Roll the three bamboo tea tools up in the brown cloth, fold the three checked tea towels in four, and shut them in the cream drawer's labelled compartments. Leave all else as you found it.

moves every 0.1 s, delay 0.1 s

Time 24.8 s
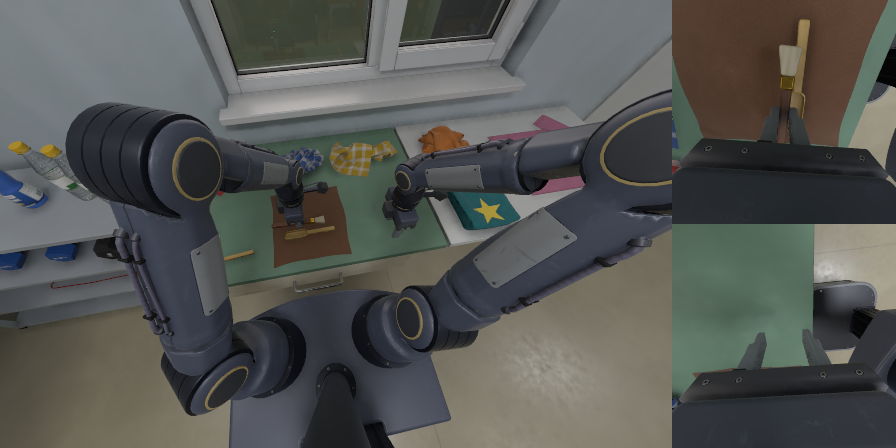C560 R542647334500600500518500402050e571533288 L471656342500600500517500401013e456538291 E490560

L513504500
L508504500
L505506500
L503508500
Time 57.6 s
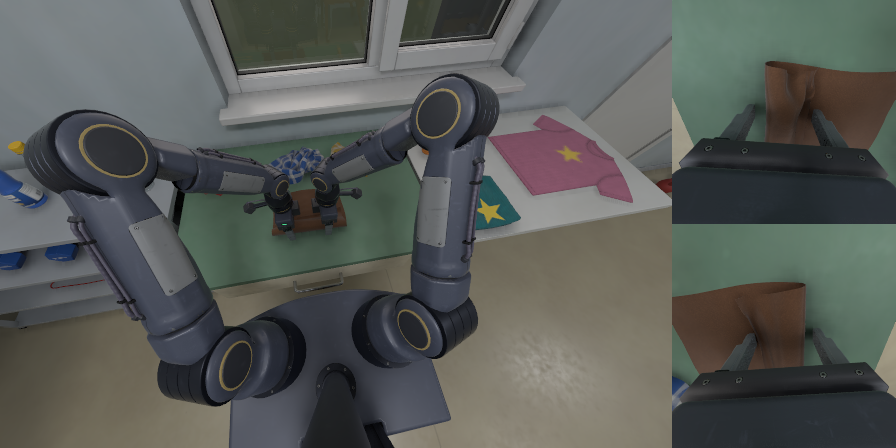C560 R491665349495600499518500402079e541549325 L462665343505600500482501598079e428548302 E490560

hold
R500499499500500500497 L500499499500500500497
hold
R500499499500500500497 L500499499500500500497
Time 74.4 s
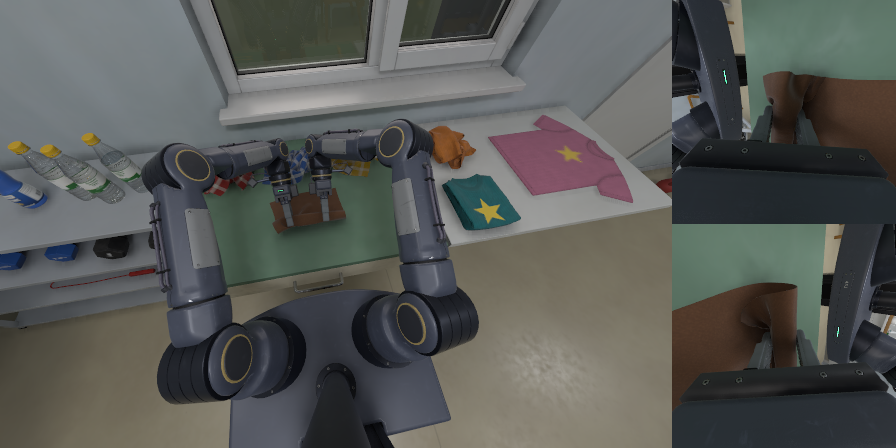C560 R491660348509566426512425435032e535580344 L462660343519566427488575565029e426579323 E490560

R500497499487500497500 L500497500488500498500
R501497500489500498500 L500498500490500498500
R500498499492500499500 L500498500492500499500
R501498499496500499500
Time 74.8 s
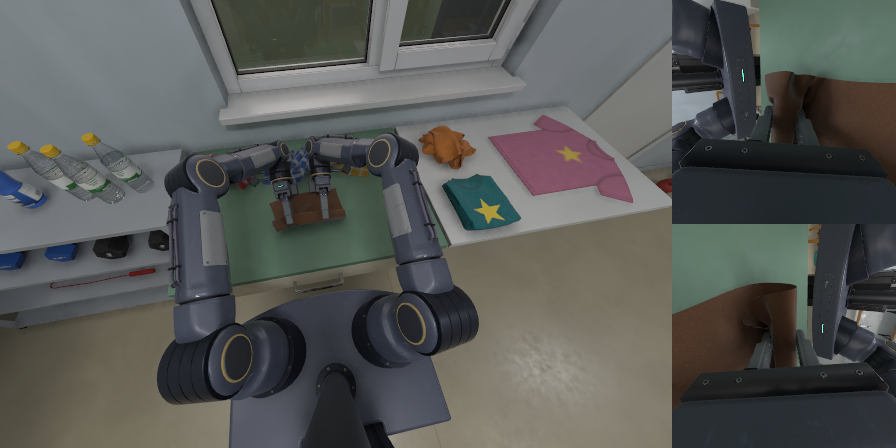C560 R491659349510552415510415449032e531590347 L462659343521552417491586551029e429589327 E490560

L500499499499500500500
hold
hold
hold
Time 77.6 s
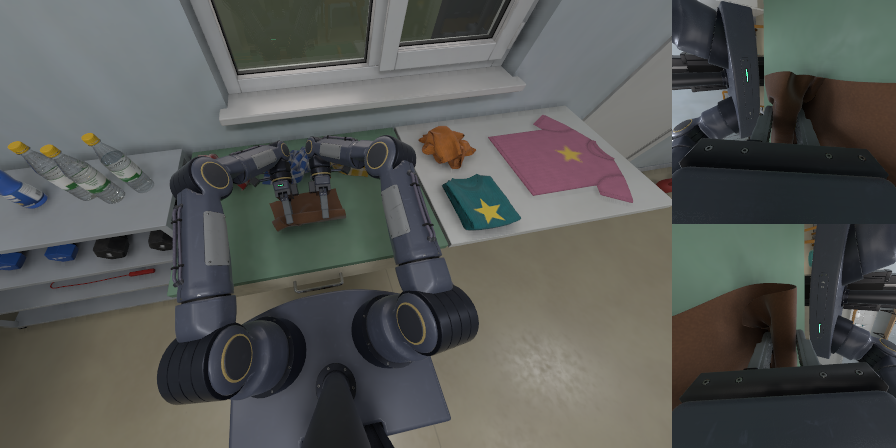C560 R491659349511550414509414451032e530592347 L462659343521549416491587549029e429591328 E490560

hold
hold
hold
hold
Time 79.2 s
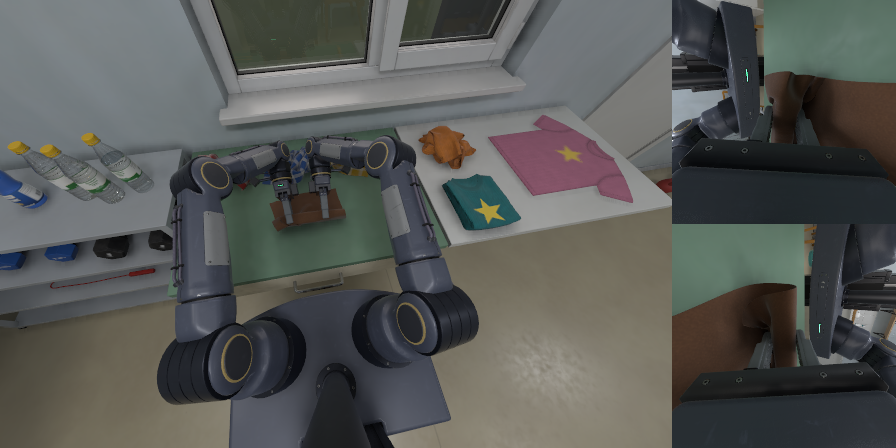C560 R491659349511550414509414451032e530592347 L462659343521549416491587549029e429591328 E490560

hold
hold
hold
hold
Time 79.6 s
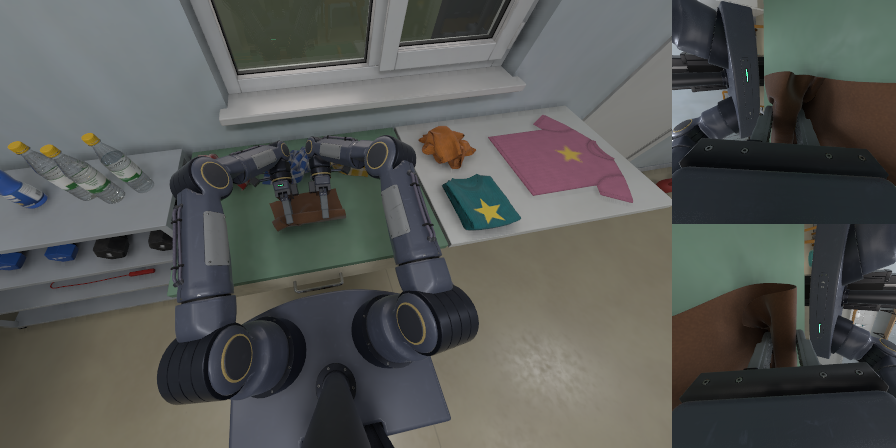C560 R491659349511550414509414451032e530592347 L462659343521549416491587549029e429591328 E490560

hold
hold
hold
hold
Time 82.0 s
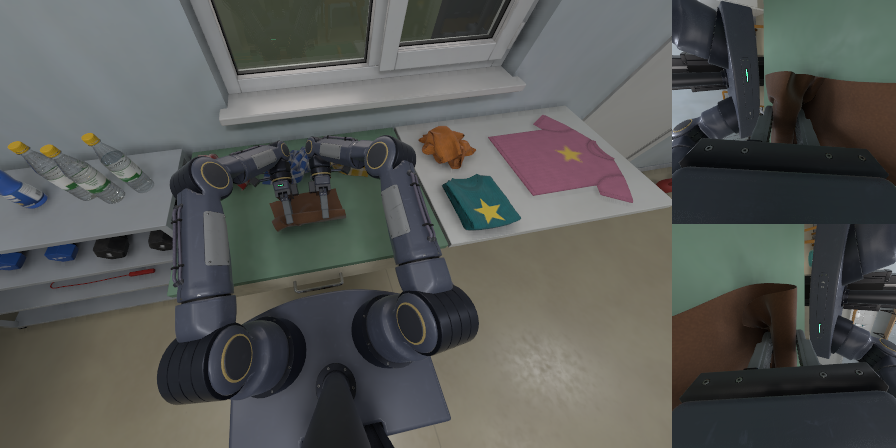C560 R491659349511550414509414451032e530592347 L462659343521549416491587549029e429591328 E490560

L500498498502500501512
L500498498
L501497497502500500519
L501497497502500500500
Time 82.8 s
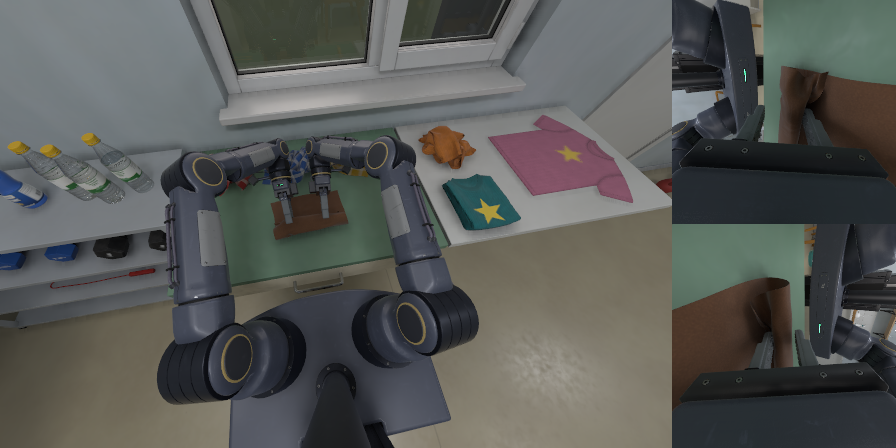C560 R491659349511550414509413451030e530593347 L462657343521554419490584553055e428587326 E490560

L499495508506500501507
R500499499500500500497 L498495509507500501500
L498495509508500501500
R500499499500500500497 L499494507509500501500
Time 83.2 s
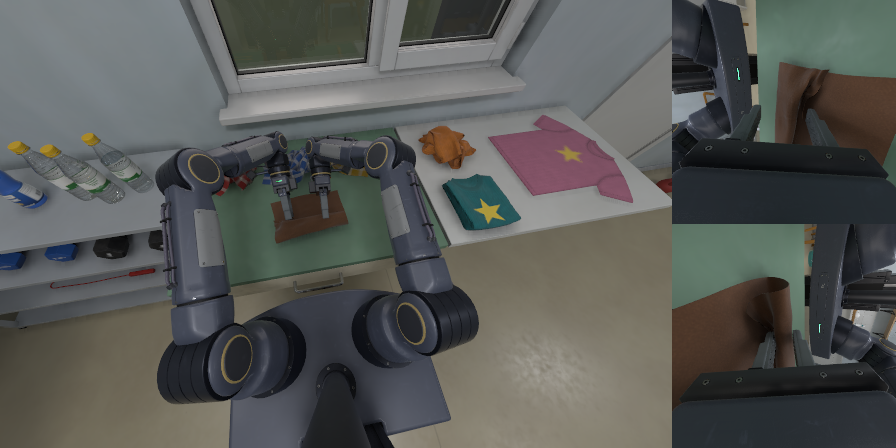C560 R491659349511550414509413451024e530593347 L462655347520562424489578561062e428583325 E490560

L500495505509500502500
R500499499500500500497 L500495502510500502500
L500495499510500502500
L500495498511500502500
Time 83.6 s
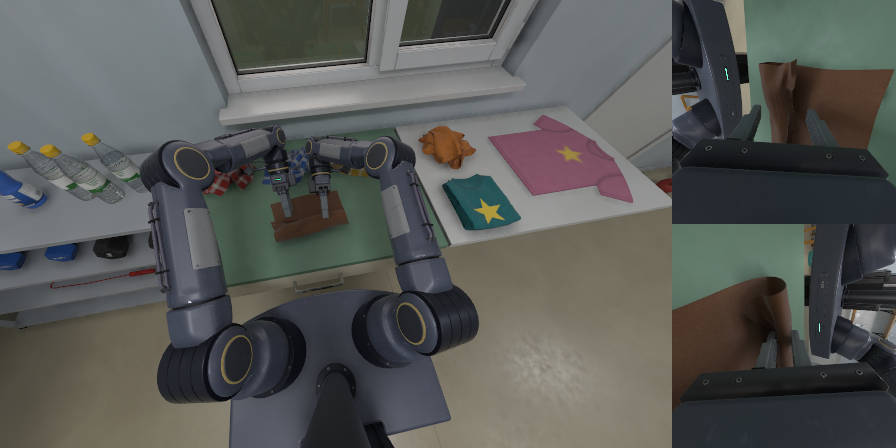C560 R491659349511550414509413451019e530593347 L461654349518573434487569571062e427577322 E490560

L500496498509500502500
L500497499505500501500
R501500499
hold
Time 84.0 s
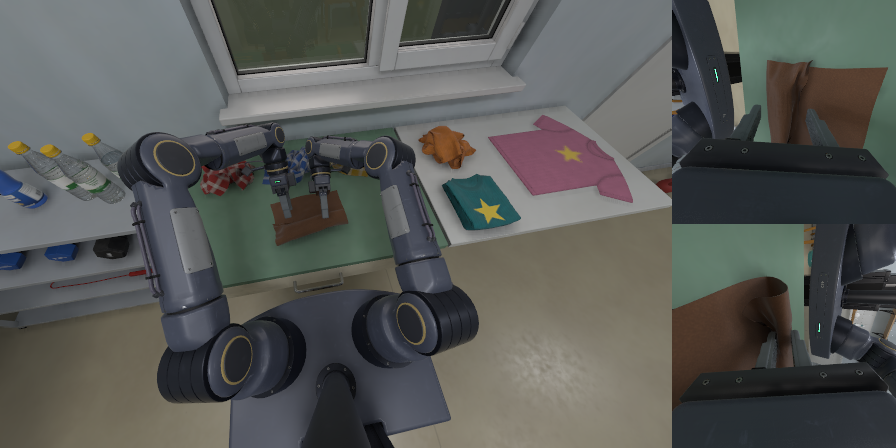C560 R491659349511550414509413451019e530593347 L461652349516579441485561578062e426569318 E490560

R500499499
hold
hold
hold
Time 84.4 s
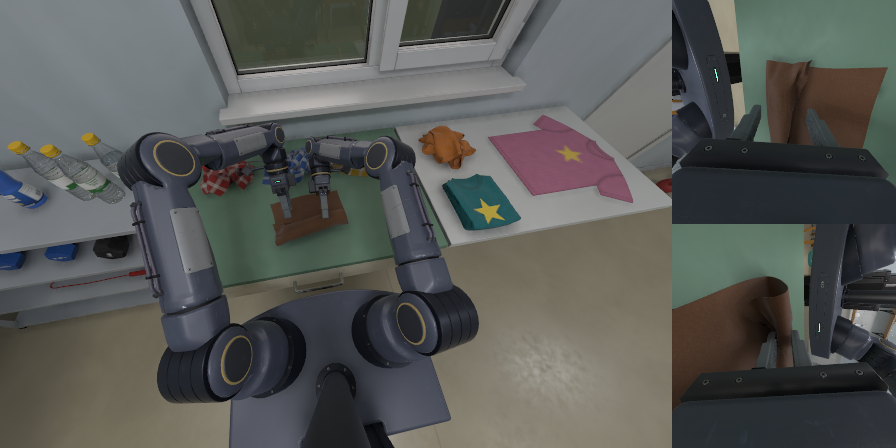C560 R491659349511550414509413451019e530593347 L461652349516579441485561578062e426569318 E490560

hold
R501499499500500500509
R501499498501500500517
R501498498
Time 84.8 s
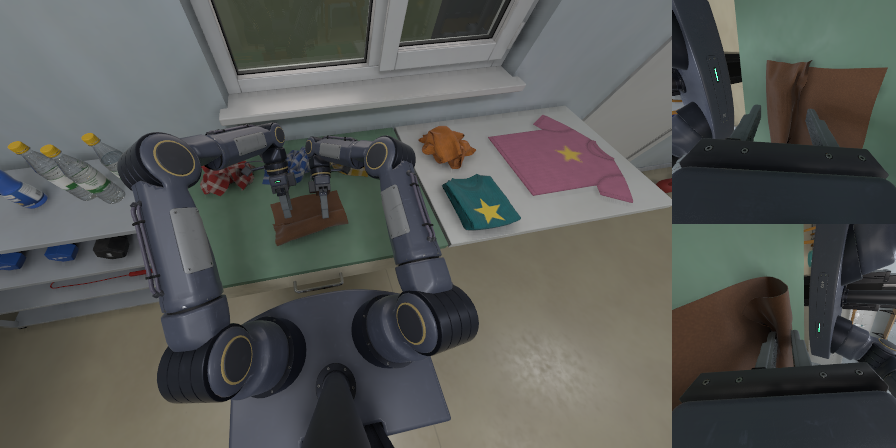C560 R491659349511550414509413451018e530593347 L461652349516579441485561578062e426569318 E490560

R501498498502500500516
R500498498502500501500
R500497498502500501500
R500497499503500500500 L500499500501500500500
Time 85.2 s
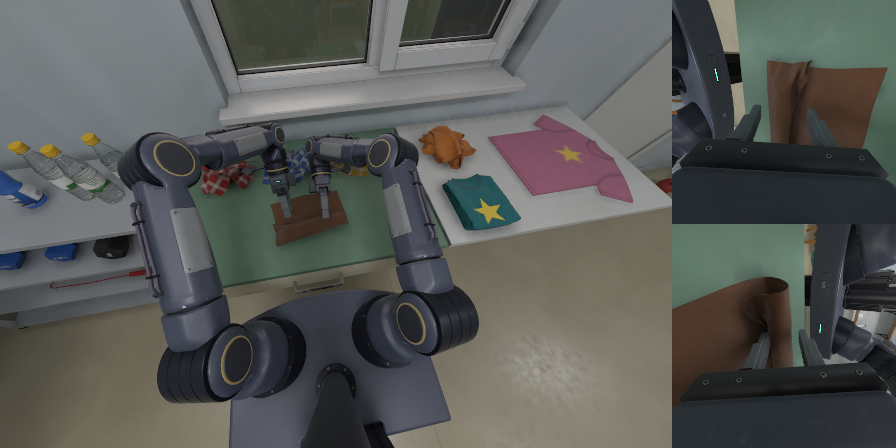C560 R491658348510552415510415449040e531591347 L461652349516579441485561578062e426569318 E490560

R500496501504500500503 L499499500502500501500
R500496503505500501500 L499500501503500501500
R500495505505500501500 L498500503503500501500
R499495506506500501500 L497500504504499501500
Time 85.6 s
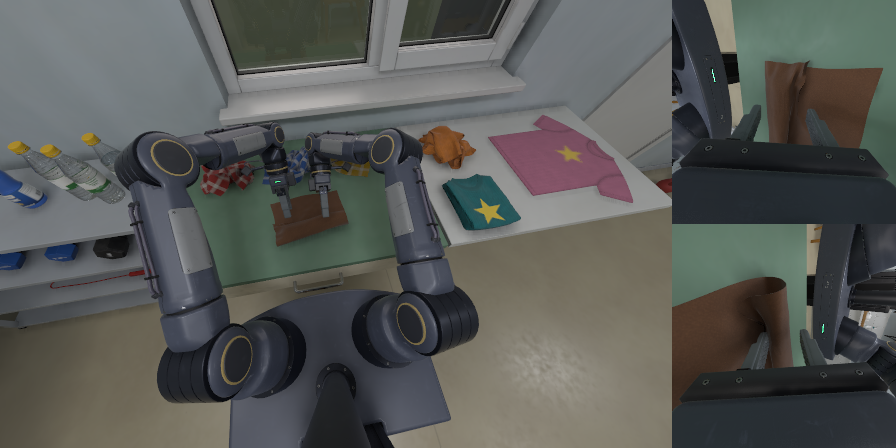C560 R491657349510557419510418444043e532587346 L461652349515581444485558580062e426568318 E490560

R498494507507500501500 L496500505506499502497
R498494508507500502500 L496501505507499502500
R499495509508500502500 L496501506507500502500
R499497509508500501500 L495501507507500502500
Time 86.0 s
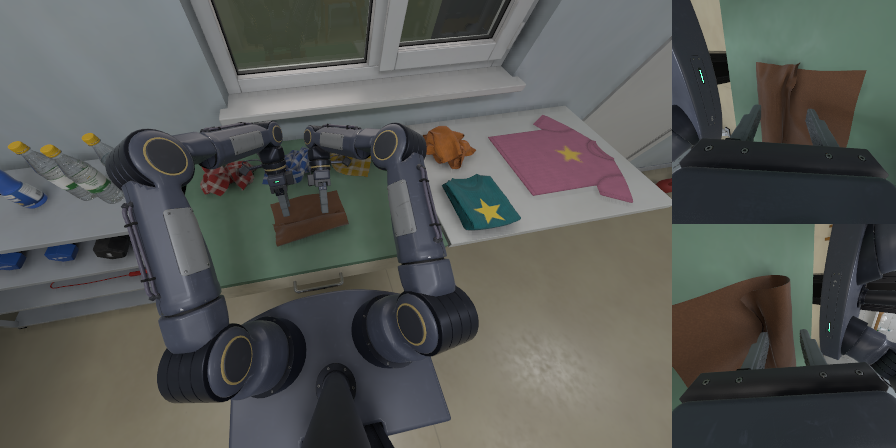C560 R490655353508565425512424436043e533583345 L459653352514586451482551584062e425566316 E490560

R499498508508500501500 L495500508508499502497
R499499509509500502500 L494500508509499503500
R500499510511500502500 L494501508509499503497
R500500512512499502500 L494501508509499503500
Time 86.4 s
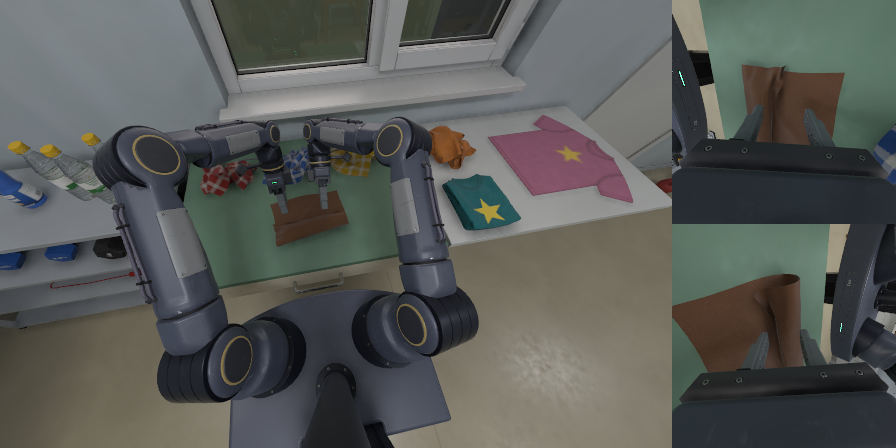C560 R489654357507575434514434426043e534579343 L457653356511592462480539590053e425563314 E490560

R501500513513499502500 L494501508510499503497
R502500514515499502500 L494501509510499503500
R502499515516499502500 L495500509509499503500
R502500516516498502500 L494500508509499503500
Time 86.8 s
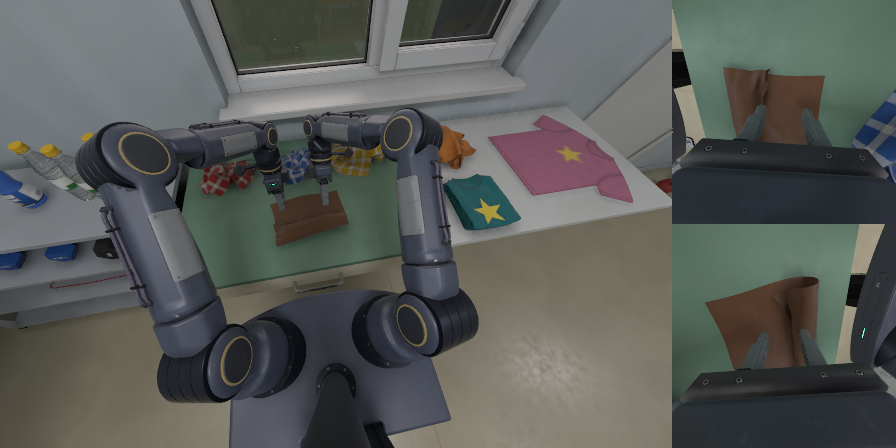C560 R490655363505587451517451415043e536572341 L454654360507597475477526594050e424559311 E490560

R503500517517498502500 L494500508509499502497
R503500516517498502500 L495501507508499502500
R503500515516499502497 L495501507508499502497
R504500514515499502500 L496500506507499502500
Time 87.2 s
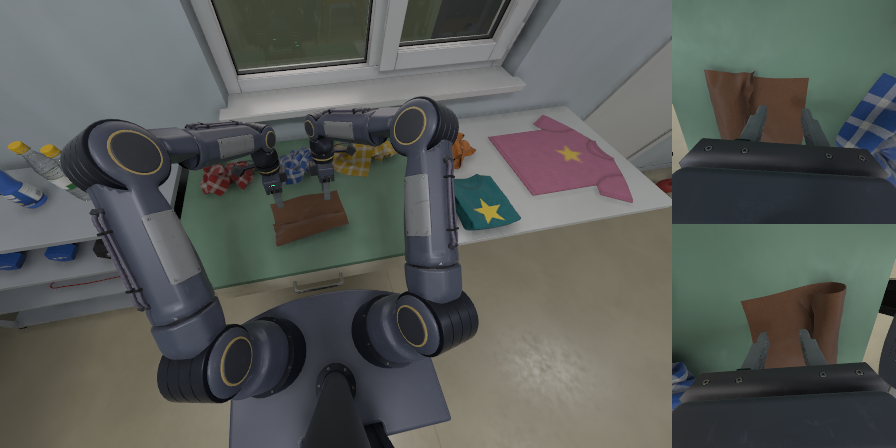C560 R491655371504596474521474406043e538565337 L452655363504599488475513596044e424556308 E490560

R503500513514498502500 L496500505506499502497
R503500511512498502500 L496500505506500502500
R502500510510499501497 L497500504505500502497
R502499507508500501500 L498500503504500501500
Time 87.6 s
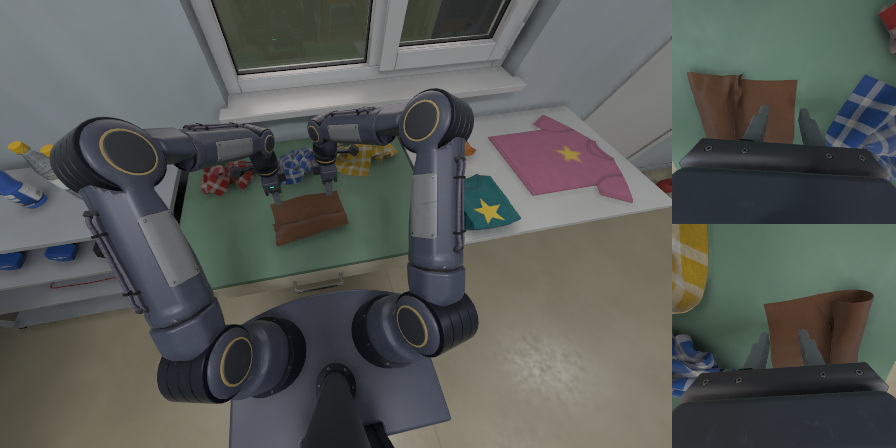C560 R492655377501600493523493403037e541559333 L450655366501600497474503596038e424554307 E490560

R501500504506500501500 L499500502503500501500
R501499502 L499500500
hold
hold
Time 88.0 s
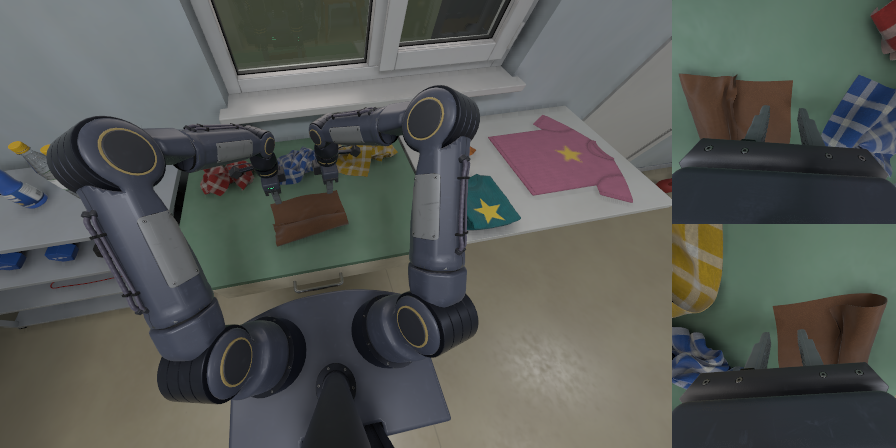C560 R492655379500600500523500403037e541557332 L449655367500600500474500596038e425553306 E490560

R500500499 L500499499500500500497
L501500499
R500503499 L501503499500499500500
R500506500 L501506499500498500500
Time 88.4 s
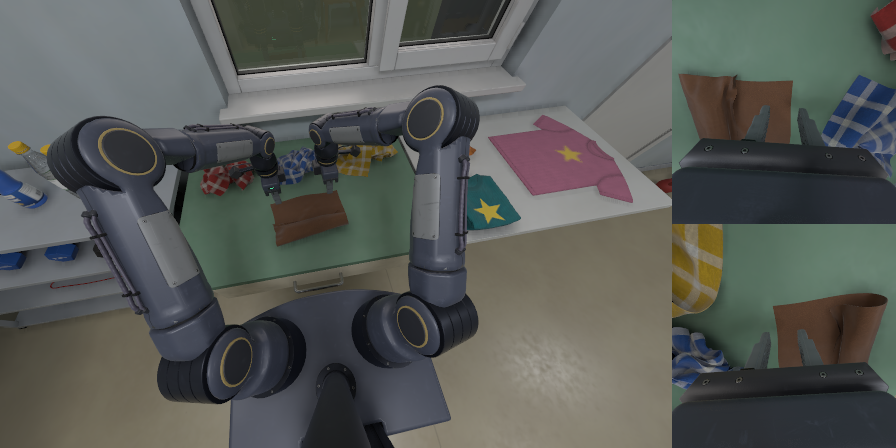C560 R492655379500600500523500403037e541557332 L449656367500600500473500596036e425553306 E490560

R501510500 L501510499500498500500
R501512500 L501512499500498500500
R500514499 L501513499500498500500
R500513500 L500513499500498500500
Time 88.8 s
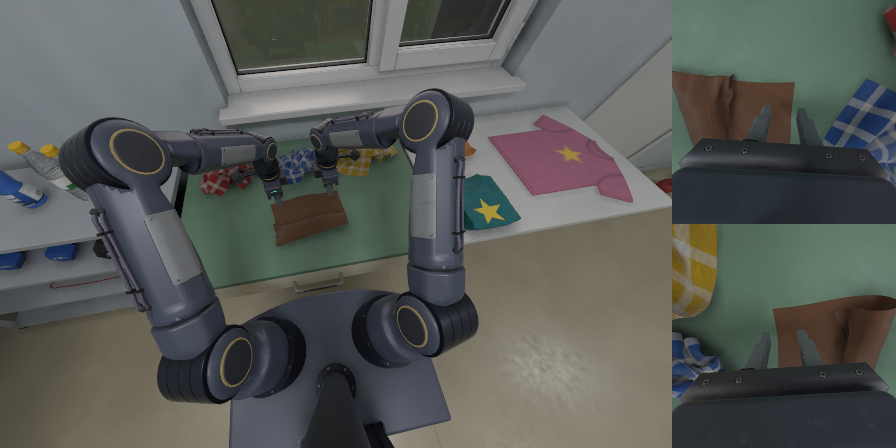C560 R492660379500600500523500403037e541559333 L449660367500600500470500596035e425555308 E490560

R500511500 L500511499
R500509500 L501509500501499500500
R500507499 L501507499
R500504499 L500504499
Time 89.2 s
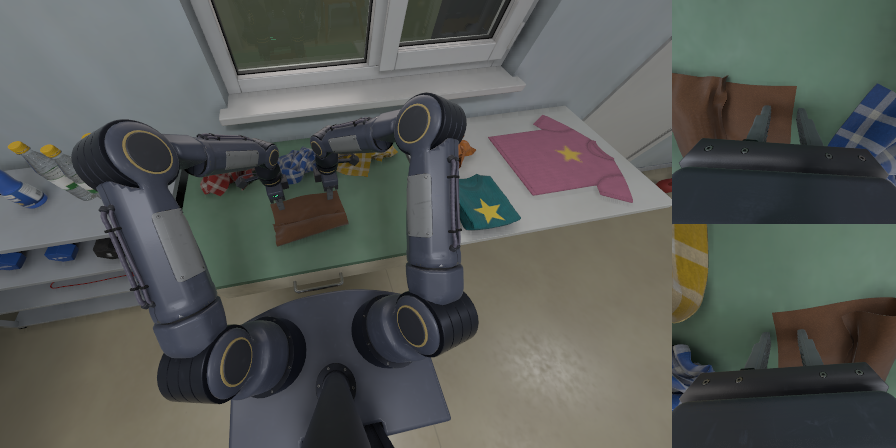C560 R492665379500600500523500403037e539562335 L450665367500600500468500595035e426557310 E490560

R500503499 L500502499
R500502499501500500493 L500502499500500500494
R501501498
R501501497 L500501498500500500493
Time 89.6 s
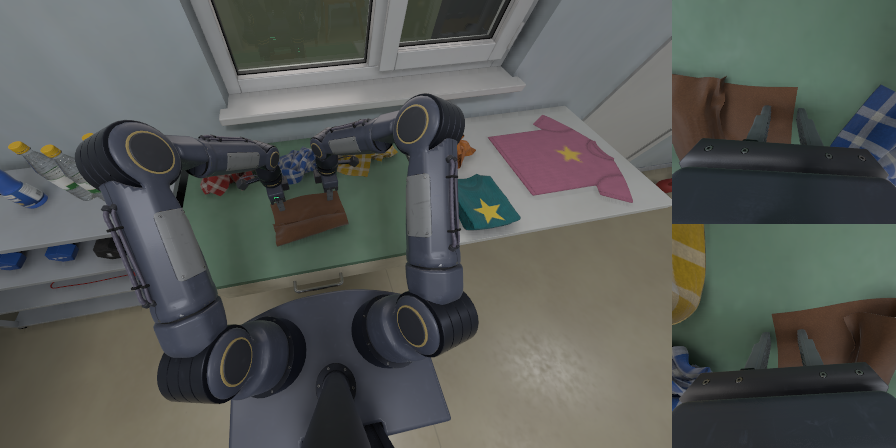C560 R492666379500600500523500403037e539562336 L450666367500600500468500595035e426558311 E490560

R501501497 L501501497
R501501497 L501501496
R501501497500499500493 L501501496500500500493
R501501496 L501501496
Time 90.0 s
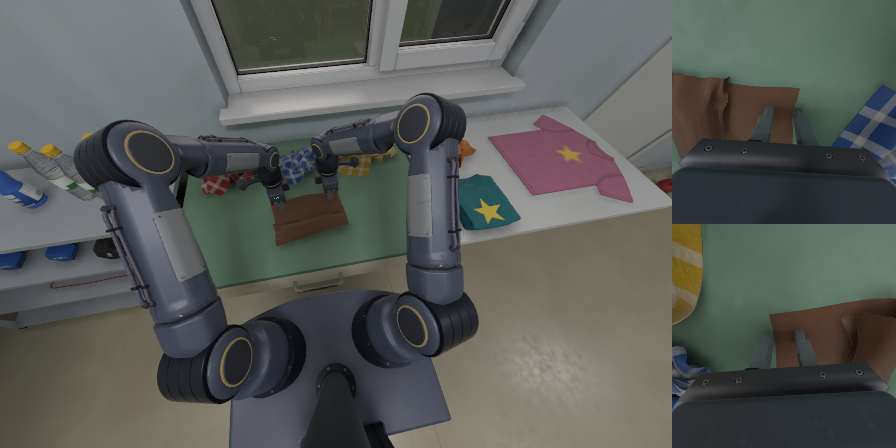C560 R492666378500600500523500403024e539562335 L450666366500600500468500595022e426558311 E490560

R501501497500500500493 L501501497500500500494
R501501496 L501501496
R501501496500500500495 L501501496500500500497
R501501496 L501501496500500500494
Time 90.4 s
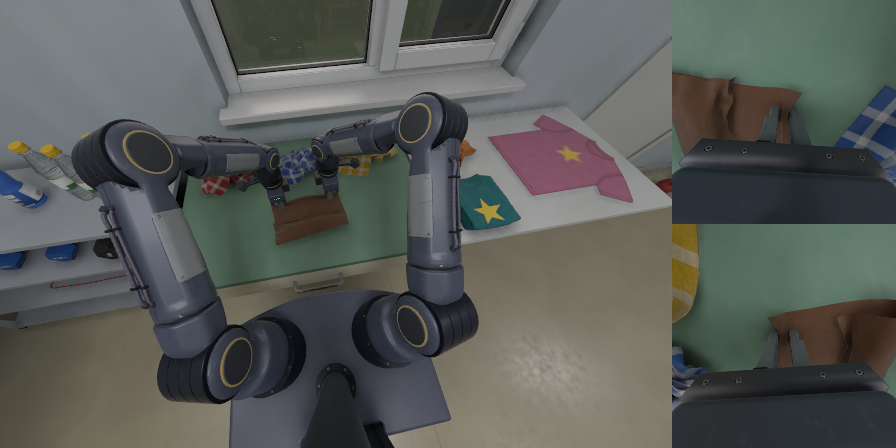C560 R493666377500600500523500403011e540561335 L450666365500600500468500595012e426557310 E490560

R501501497500500500497 L501501496
R501501496 L501501496500500500497
R501501496500500500497 L501501496
R501501496 L501501497500500500497
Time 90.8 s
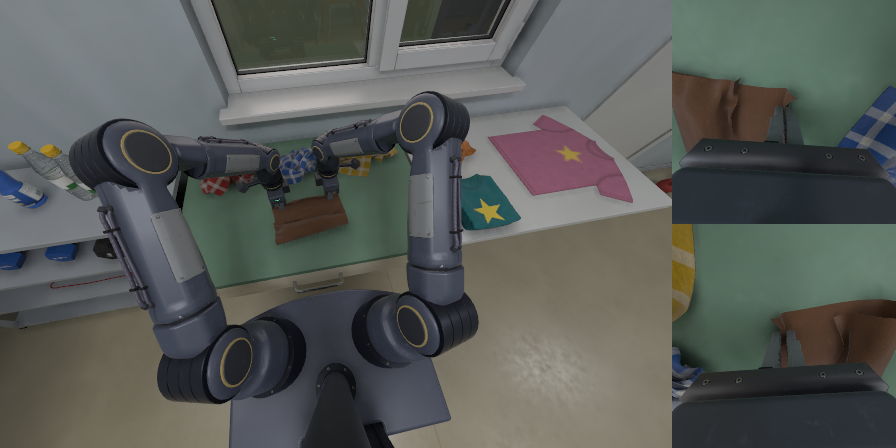C560 R493666376500600500523500403006e540561335 L451666364500600500468500595002e426557310 E490560

hold
L500501498
R500501498500500500497 L500501498500500500504
hold
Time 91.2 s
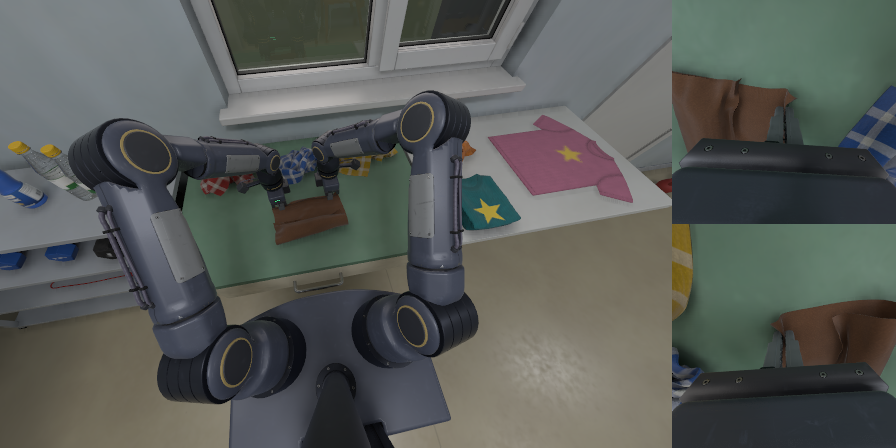C560 R493666376500600500523500403002e540560334 L451666364500600500468500595002e426556310 E490560

hold
hold
hold
R500501499500500500504
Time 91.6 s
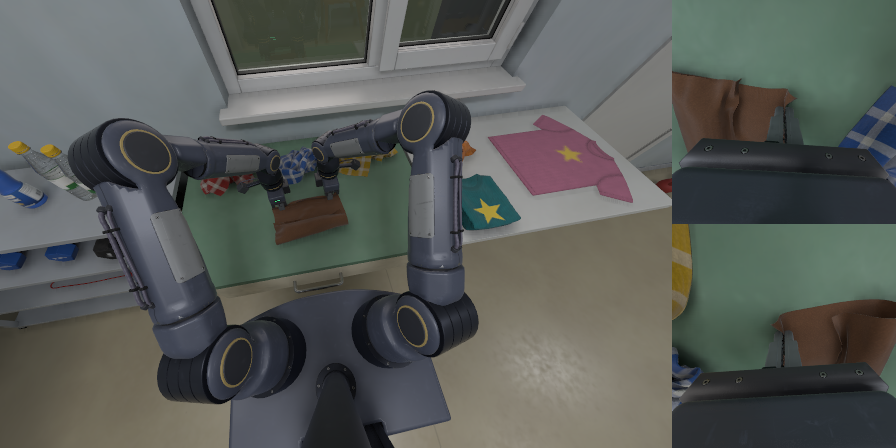C560 R493666376500600500523500403002e540560334 L451666364500600500468500595002e426556310 E490560

hold
hold
hold
hold
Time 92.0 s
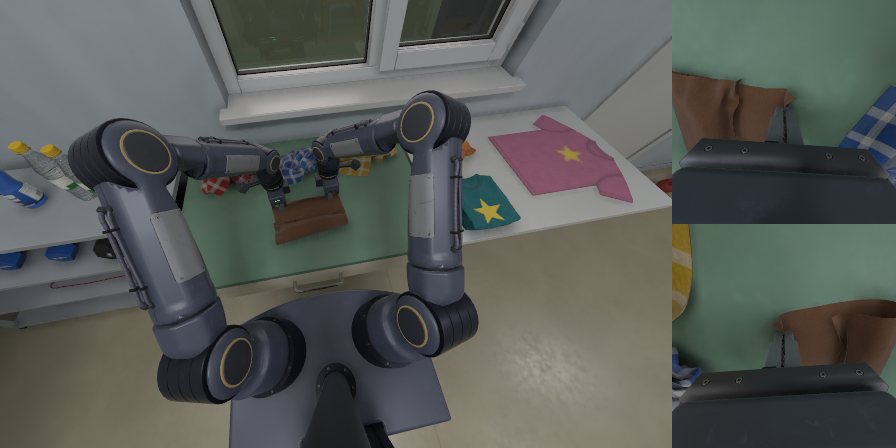C560 R493666376500600500523500403002e540560334 L451666364500600500468500595002e426556310 E490560

hold
hold
R501499498500499500500 L500498498
R501495497501498500500 L500495497
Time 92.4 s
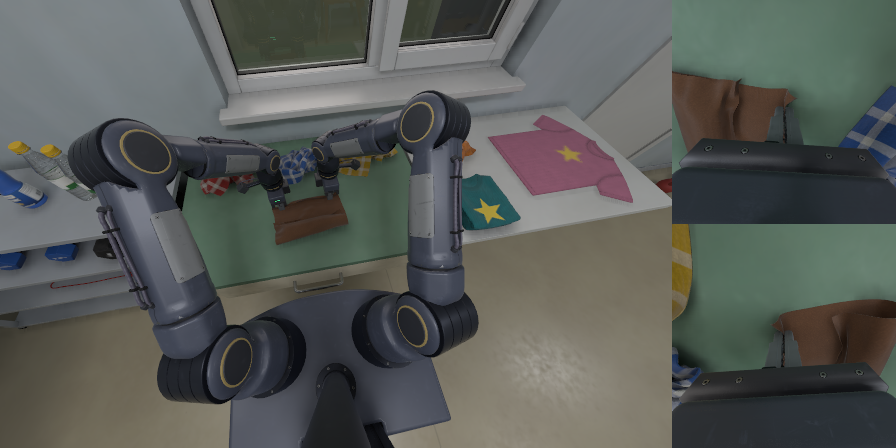C560 R493666376500600500523500403002e540560334 L451666364500600500468500595002e426556309 E490560

R500491496501498500500 L501491496501501501500
R500488495501497500500 L501488496
R501487495501497500500 L501487496501501500500
R501486495501497500500 L502487495501501500500
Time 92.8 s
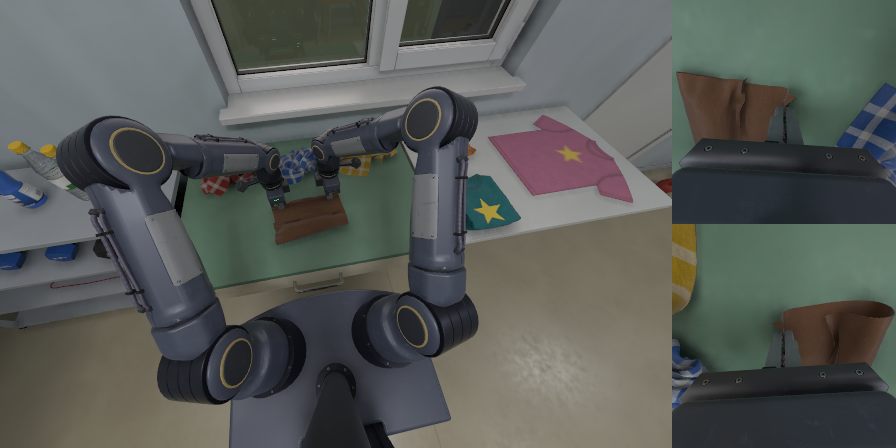C560 R493663374500600501527501404002e541558332 L451663363499600501469499595002e426554307 E490560

R500486494502497500500 L502486495502500500500
R501488493502498501500 L502487495502500501500
R502487493502500501500 L502487493502500501500
R503488492503500501500 L503488492503500501500
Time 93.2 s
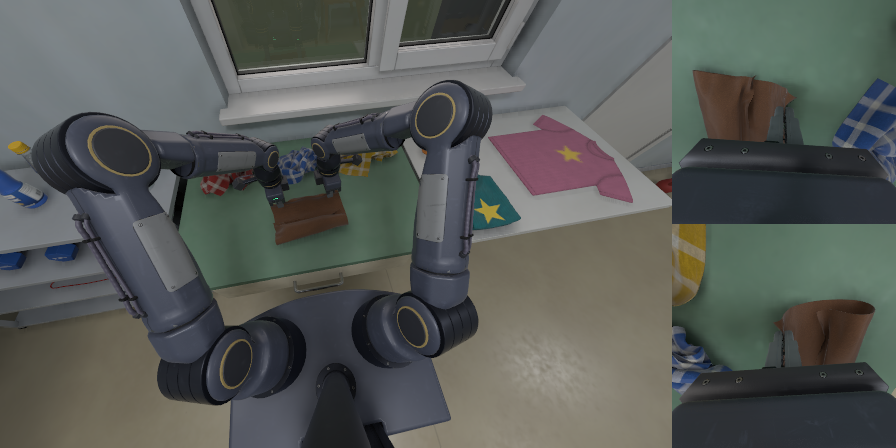C560 R494657372499600504530504405002e543554329 L452657361499600504470496595002e426550303 E490560

R502488490504500501500 L503488490504500501500
R503488488504500501500 L503488489505500501500
R504489488505500502500 L503489488505500502500
R504490488505500502500 L504490487505500502500
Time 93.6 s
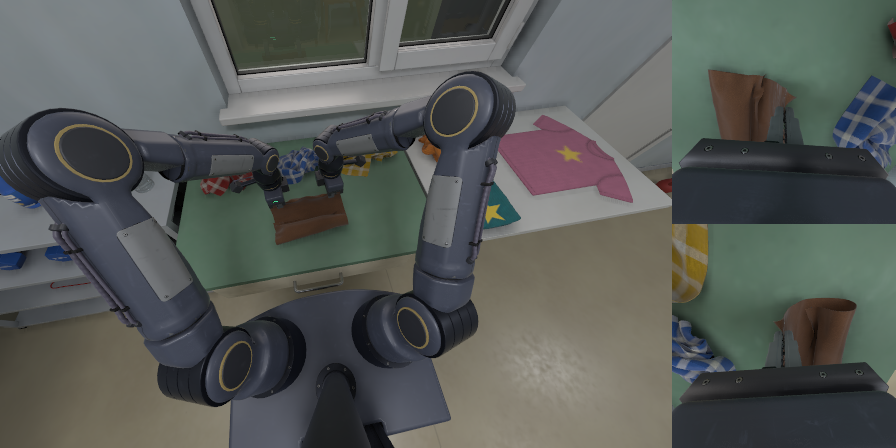C560 R495652368497600509530510405002e546548324 L453652357497599510470490595002e427545297 E490560

R504491487505500502500 L505491486505500502500
R504493485505500501500 L504493485505500501500
R505494484505500501500 L504494485505500501500
R505494484505500502500 L505494484505500502500
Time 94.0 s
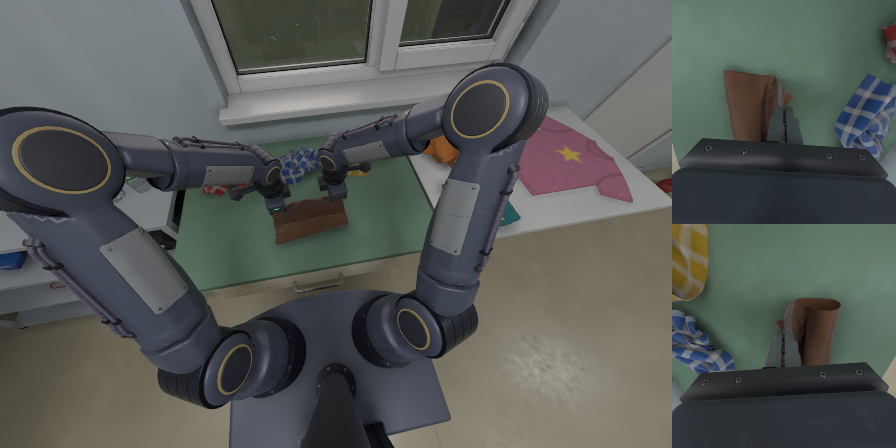C560 R496649362495598517530518406002e549542317 L455649351495598517470482594002e429539290 E490560

R505495484505500502500 L505495484505500502500
R505497484505500501500 L505497484505500502500
R505499484505500501500 L505499484505500501500
R505501484505500502500 L505501484505500501500
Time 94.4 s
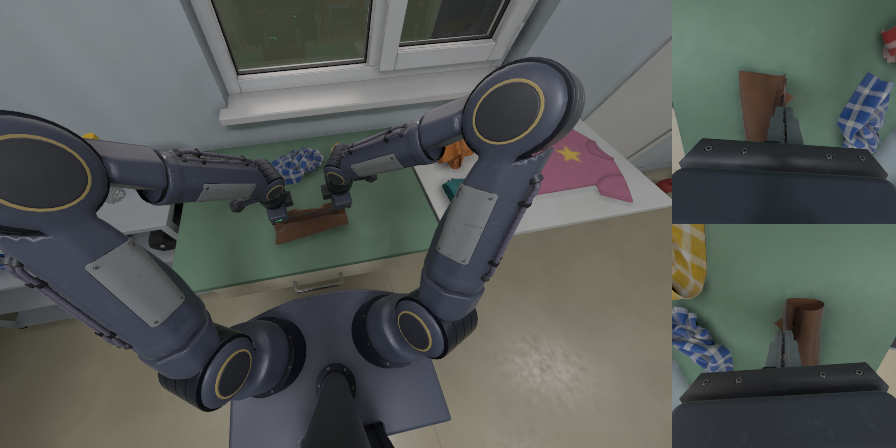C560 R499647355492597525529526408002e551538310 L457647344492597525471474592002e431535284 E490560

R504503484506500502500 L504503484505500502500
R504505484506500501500 L505505484506500502500
R504505485505500501500 L505505486505500502500
R504505488505500502500 L504505488505500502500
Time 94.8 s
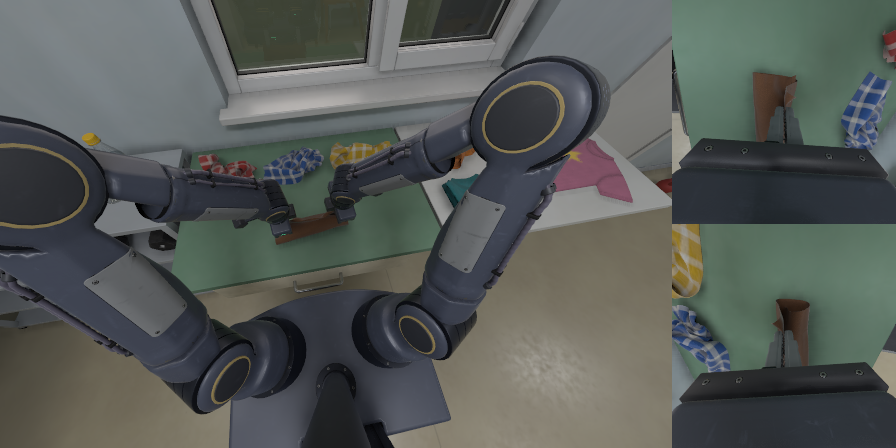C560 R500649349490594533528534410002e550534304 L459649338490594533471466589002e435533280 E490560

R504507490505500501500 L503507489505500502500
R503508491504500501500 L502508490504500501500
R502509491504500501500 L502509491504500501500
R503510491504500501500 L502510491504500501500
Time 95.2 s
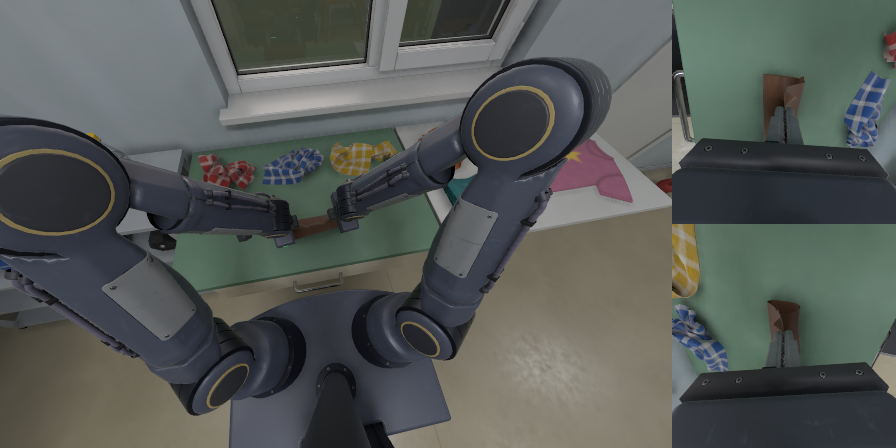C560 R502652345488591539527540413002e546533300 L460652334488591539472460587002e442532279 E490560

R503510492504500501500 L502510492504500501500
R502509494504500501500 L502509494504500501500
R501507495503500501500 L502508495
R500505496502500501500 L502505496502500500500
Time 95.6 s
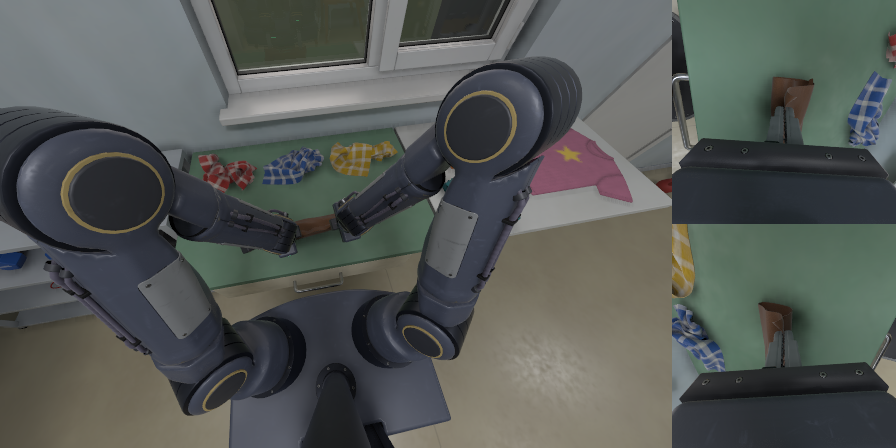C560 R503657342487589544527546415002e539533301 L461657331486589544474454585002e451532280 E490560

L501502498
L500500499
hold
hold
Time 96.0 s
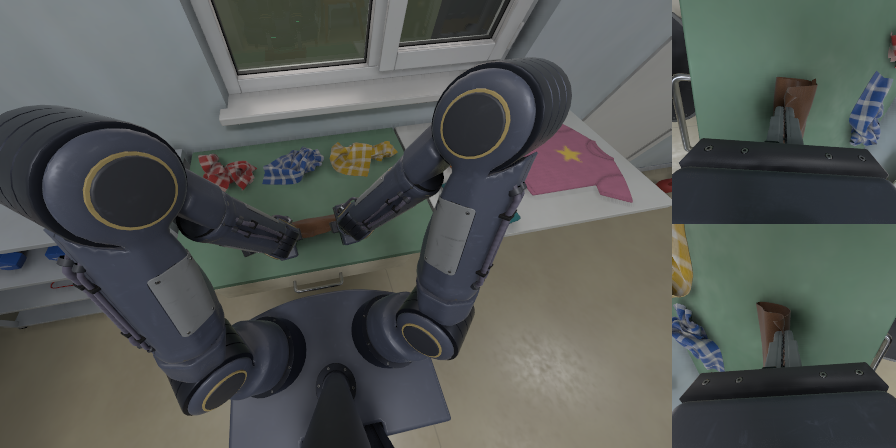C560 R503658341486588545527547416002e539534303 L461658330486588545473453584002e453533281 E490560

hold
hold
R501500498501500501500 L500500498
R501500497 L501500497501500501500
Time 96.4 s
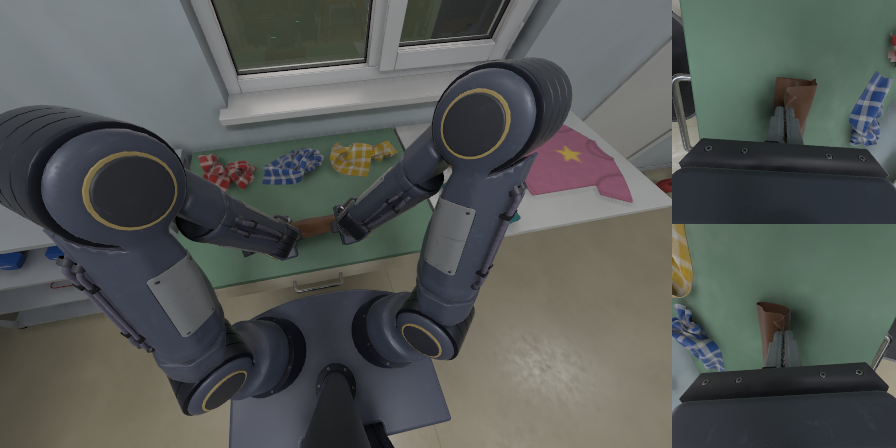C560 R503658342486588545527547416002e539534303 L461658330486588545473453584002e453533281 E490560

R501501495502500500500 L501501496502500501500
R501501494503500500500 L501501495503500501500
R502502494503500501500 L501502494503500501500
R502502494502500501500 L502502494503500501500
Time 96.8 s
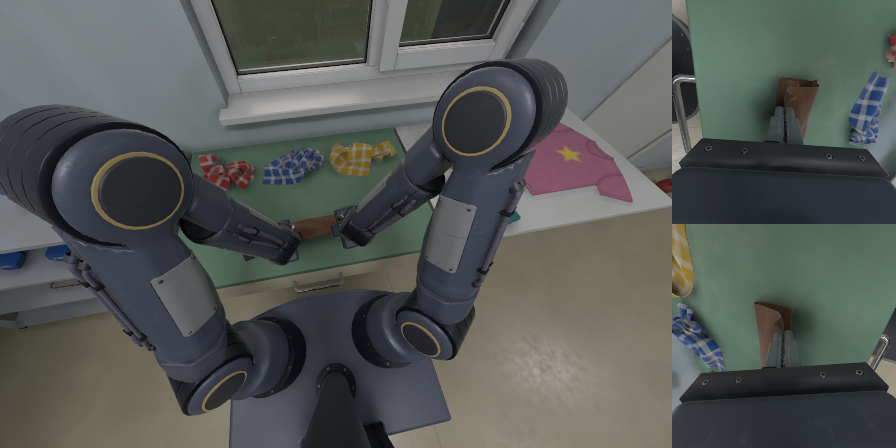C560 R504658340485587548526550417002e540535304 L462658329485587548474450583002e454533282 E490560

R502502495502500501500 L502502494502500501500
R501502495503500501500 L501502494502500501500
R501502495503500501500 L501503495503500501500
R501503495503500501500 L501504495503500501500e509504506
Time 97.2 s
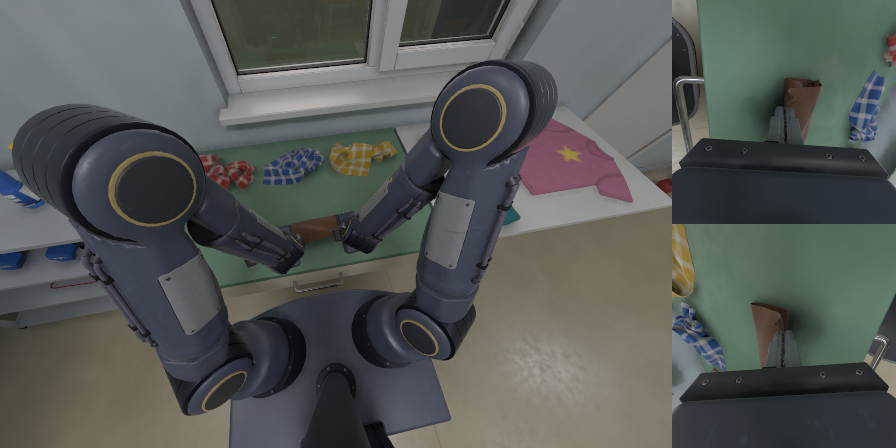C560 R504660338484585551525553419002e541536307 L462659326484585551475447581002e456534284 E490560

R501504496503500501500 L501504496503500501500e509504506
R501504496503500500500 L501504496e507505507
R501503496502500500500 L501503497502500500500e506504507
R500502497502500501500 L501502497502500500500e505503505
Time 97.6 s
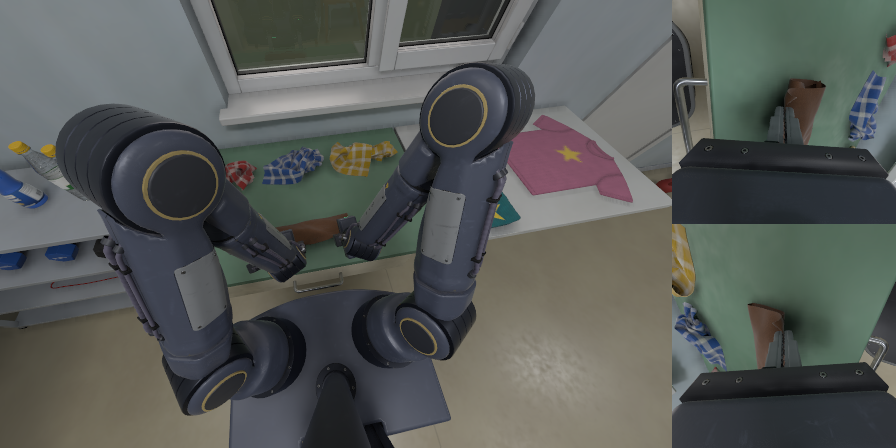C560 R505661336483582554525557421002e539539311 L463661325483583553475444579002e459536286 E490560

hold
hold
hold
R500500499500500500510 L500499499500500500510
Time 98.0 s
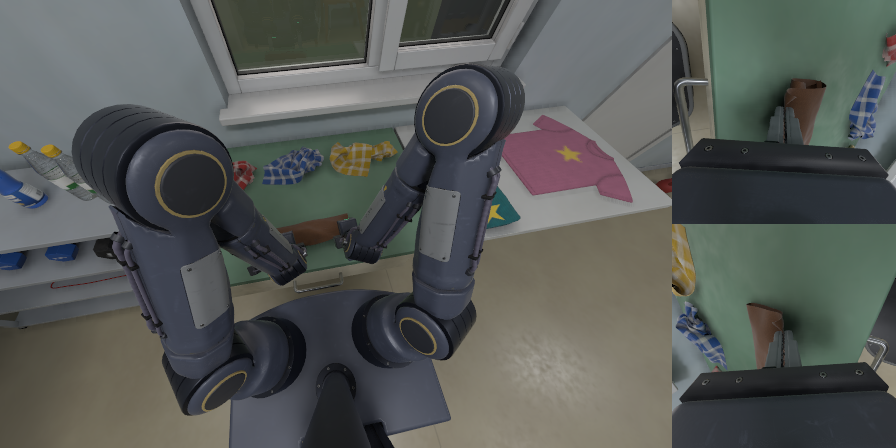C560 R505662336483582555524558422002e538540313 L463662324483582555475443578002e460537288 E490560

R500500499500500500508 L500500499500500500508
hold
hold
hold
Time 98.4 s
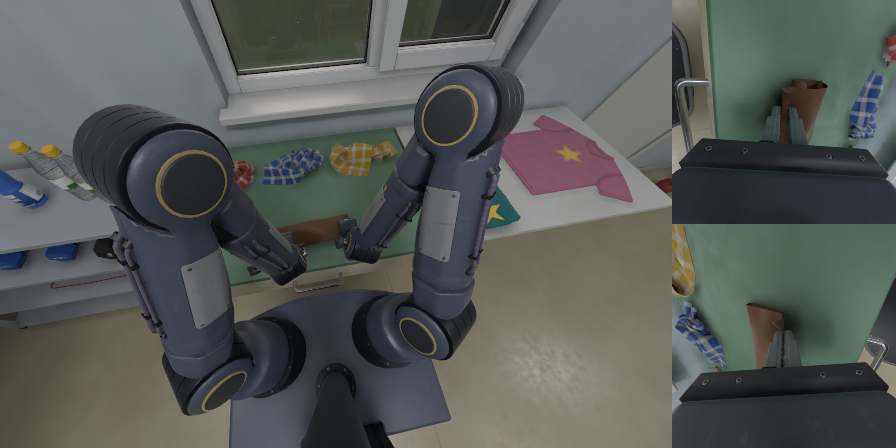C560 R505662336483582555524558422006e538540313 L463662324483582554475443578010e460537288 E490560

hold
R500499499500500500511 L500499499500500500510
hold
hold
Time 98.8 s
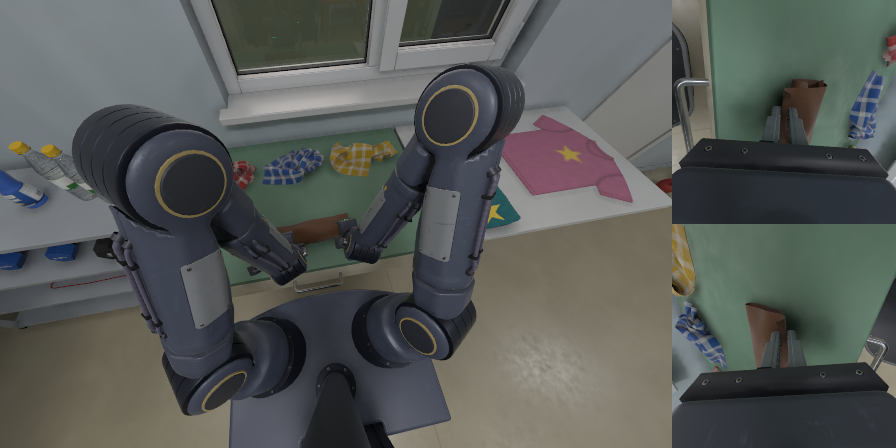C560 R505662336483582555524558422010e538540313 L463662324483582554475443578010e460537288 E490560

hold
R501500499500500500508 L500499499501500500506
hold
R500499498 L500500498
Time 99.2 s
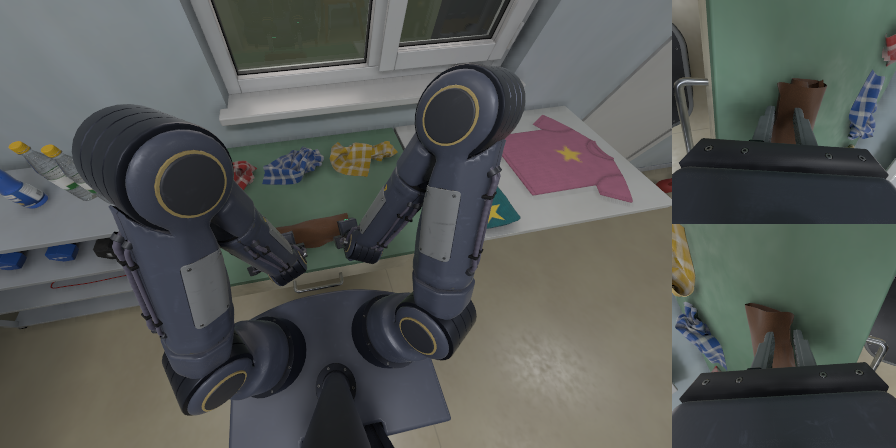C560 R505662336483582555524557422026e538540313 L463662324483582555475442578026e460537288 E490560

R500499497499500499500 L500500497499500500500
R500498496498500499500 L501498496497500499500
R502497494496500499500 L501497494495500499500
R502496493494500498500 L502496492494500498500
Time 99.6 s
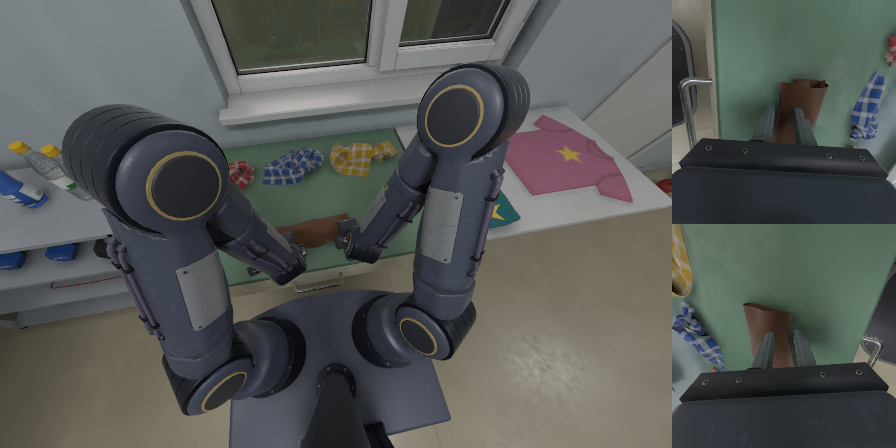C560 R505662334483583553525555421026e538539312 L464662323484584552475445580026e460536287 E490560

R502495492492500497500 L503495492492500498500
R502495492491500497504e501487475 L502494492491500497504
R502494493491500497500e499488475 L501494493491500497500
R502493495491500497508 L501494495492500498500
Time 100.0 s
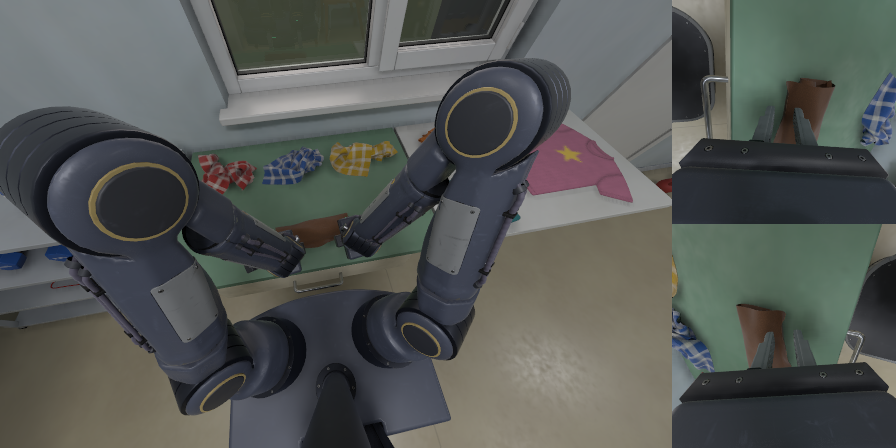C560 R506660332487590543527544415027e540534303 L464659320487590542473456586026e456532280 E490560

R501492498492500497500 L500494498493500498500
R501492500492500498500 L497494499494499498500
R502491501492500497508 L493493500494499498500e475498497
R503488502491500496500 L488492500493499497500e469499495
